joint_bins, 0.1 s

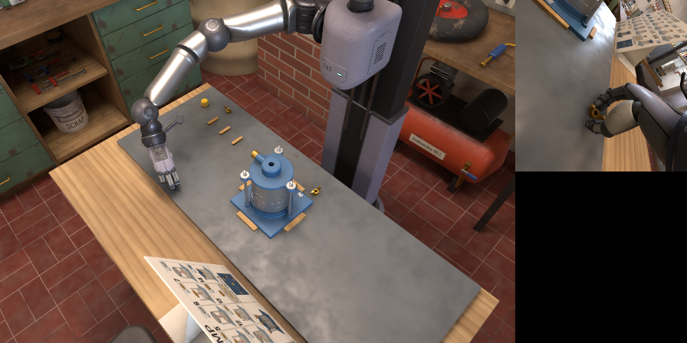R joints 89 30 69 48 -40 -55 -70, 625 -134 887, 0 -1 -100, 35 94 -1, 26, tips 13 20 104, 20 58 105, 5 59 105, -8 34 55. Torso joints 785. Base. Camera 881 539 1755, -40 -48 -78, -74 67 -3

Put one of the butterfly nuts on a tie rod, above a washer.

128 128 128 128 128 128 128 66 128 131 128 128 124 128 128 125 128 128 128 128 128 128 128 128
